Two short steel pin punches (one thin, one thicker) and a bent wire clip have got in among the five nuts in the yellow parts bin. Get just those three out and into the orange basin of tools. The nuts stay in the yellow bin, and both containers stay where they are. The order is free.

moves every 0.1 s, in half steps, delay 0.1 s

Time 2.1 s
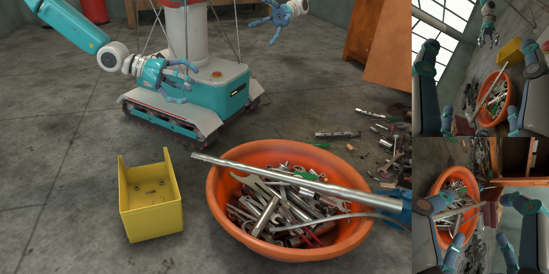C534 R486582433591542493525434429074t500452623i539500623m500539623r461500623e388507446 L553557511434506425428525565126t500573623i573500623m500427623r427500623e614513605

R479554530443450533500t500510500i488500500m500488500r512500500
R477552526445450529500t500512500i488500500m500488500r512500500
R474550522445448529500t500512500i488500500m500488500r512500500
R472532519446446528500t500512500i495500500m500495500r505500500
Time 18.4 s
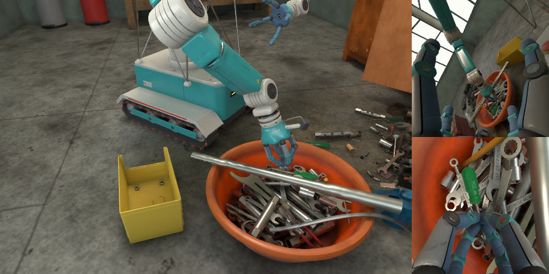C534 R552630407537590477408531474005t500491622i506500622m500509622r492500621e485530403 L553558511434506425428525565126t500573623i573500623m500427623r427500623e614513605

Rm500496499
hold
hold
hold
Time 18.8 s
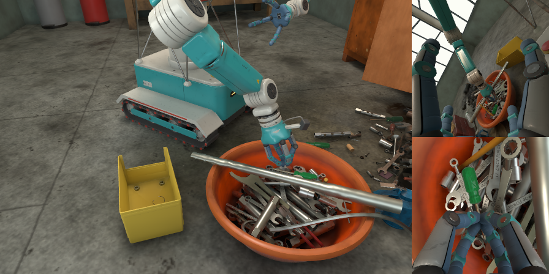C534 R552630407537590477408531474004t500491622i506500622m500509622r492500621e485530403 L553558511434506425428525565126t500573623i573500623m500427623r427500623e614513605

hold
hold
hold
hold
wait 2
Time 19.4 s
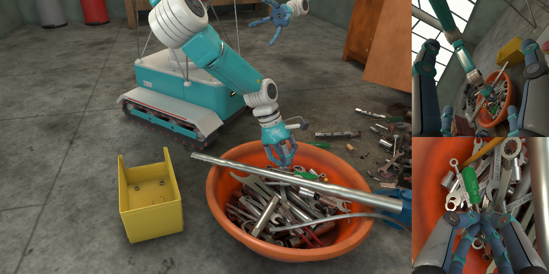C534 R552630407537590477408531474004t500491622i506500622m500508622r491500621e485530403 L553558511434506425428525565126t500573623i573500623m500427623r427500623e614513605

hold
hold
hold
hold
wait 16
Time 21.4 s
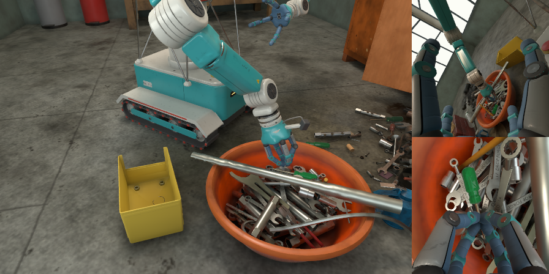C534 R552630407537590477408531474004t500491622i506500622m500508622r491500621e485530403 L553558511434506425428525565126t500573623i573500623m500427623r427500623e614513605

hold
hold
hold
hold
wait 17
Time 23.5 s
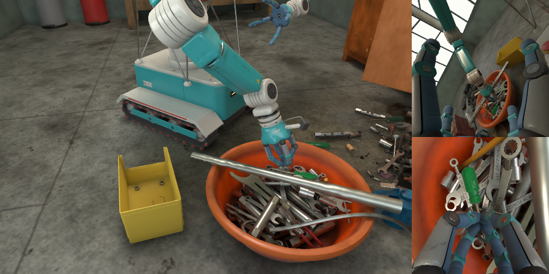C534 R552630407537590477408531474004t500491622i507500622m500508622r491500621e485530403 L553558511434506425428525565126t500573623i573500623m500427623r427500623e614513605

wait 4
R500500500
R498504499
R498506499
R499506497
R499506497
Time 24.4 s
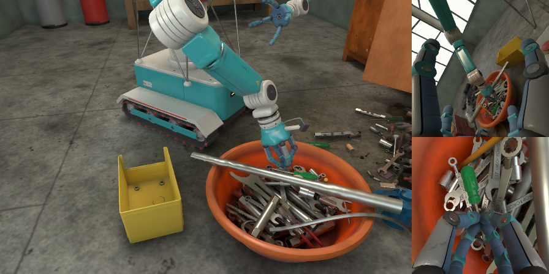C534 R552631407537590477408531474004t500491622i507500622m500508622r491500621e485530404 L553558511434506425428525565126t500573623i573500623m500427623r427500623e614513605

R498506499
R498506499
R496506498
R498506499
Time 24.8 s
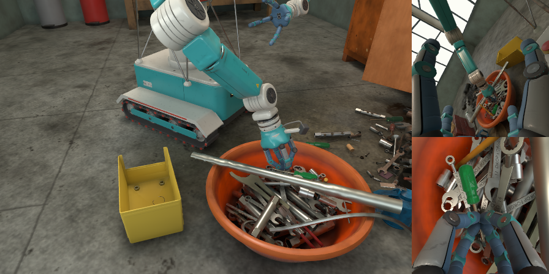C534 R552633406537590477408531474004t500491622i507500622m500508622r491500621e486532405 L553558511434506425428525565126t500573623i573500623m500427623r427500623e614513605

R498508499
R500508500
R500508500
R500508500
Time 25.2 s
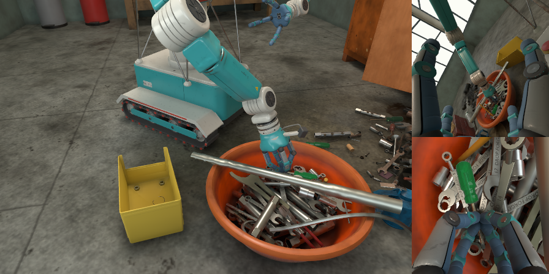C534 R552635406537590477408531474003t500491622i507500622m500508622r491500622e486533406 L553557511434506425428525565126t500573623i573500623m500427623r427500623e614512605

R498496499t500507496i489500494m500491494r508500495
R497494501t500505498i492500496m500494496r506500497
Ri491500495m500493495r507500496
Rt500505497i489500494m500491495r507500496
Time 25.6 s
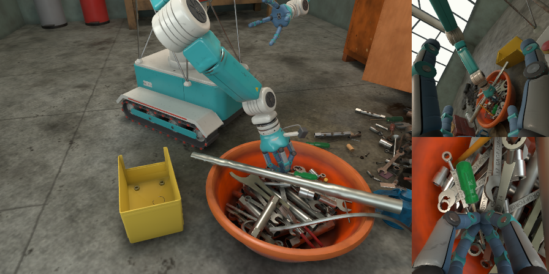C534 R552635406537590477408531474002t500492621i507500622m500507622r492500621e486533406 L553558511434506425428525565126t500573623i573500623m500427623r427500623e614513605

Rt500506497i488500494m500490495r508500496
Rt500507496i487500492m500489493r509500495
Ri486500492m500488493r509500495
Rt500504498i490500494m500492495r506500497
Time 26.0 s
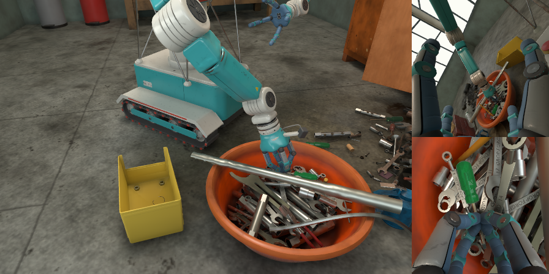C534 R552635406537590477408531474001t500493621i506500622m500507622r493500620e486533406 L553557511434506425428525565126t500573623i573500623m500427623r427500623e614513605

Rt500497500i501500498m500501499r498500500
Rt500491501i509500500m500508501r491500502
Rt500491502i511500501m500510502r490500503
Ri511500502m500509502
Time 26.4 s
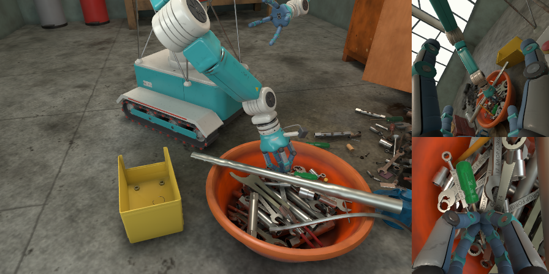C534 R552635406537590477408531474006t500490622i508500621m500509621r491500621e486533406 L553558511434506425428525565126t500573623i573500623m500427623r427500623e614513605

Rt500497501i506500501m500505501
hold
Rr499500500
hold
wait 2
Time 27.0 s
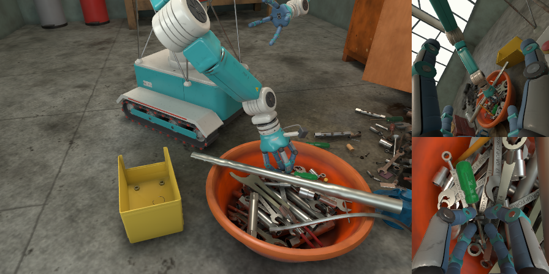C534 R552635406537590477408531474021t500483623i517500623m500517623r483500623e486533406 L553558511434506425428525565126t500573623i573500623m500427623r427500623e614512605

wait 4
R497478501t500494500i506500500m500506500r494500500
R494456499
R483432498501504498500
R463420496500508500500
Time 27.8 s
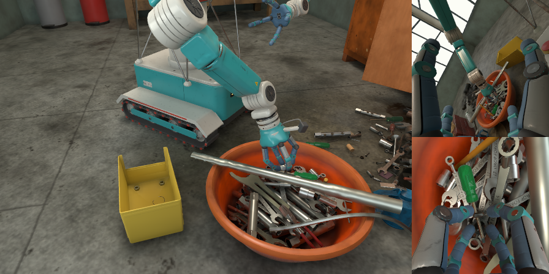C534 R551629406537590476408531474030t500478623i522500623m500521623r479500623e485530403 L553557511434506425428525565126t500573623i573500623m500427623r427500623e614513605

R438422493502512501500
R417436494502518501500
R399458493502522501500
R394474490502522501500
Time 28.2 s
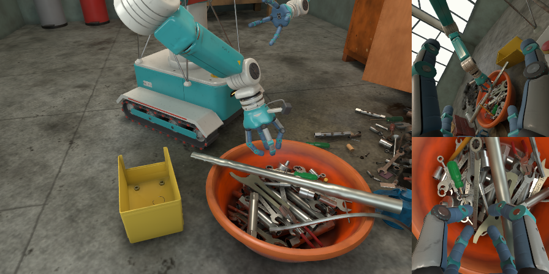C534 R536615405534590473406531485033t500477623i523500623m500523623r477500623e472520394 L553558511434506425428525565126t500573623i573500623m500427623r427500623e614513605

R391486491502522501500
R391494491504524502500
R389498490504524502500
R389498490502524501500
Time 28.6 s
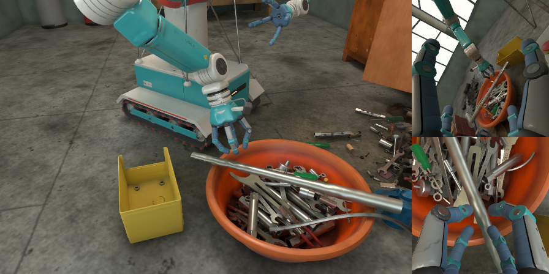C534 R513613403528591470405530502033t500477623i523500623m500523623r477500623e455514391 L553558511434506425428525565126t500573623i573500623m500427623r427500623e614513605

R388498492501524503500
R391498491501524503500
R391498491502522501500
R389500490504522502500
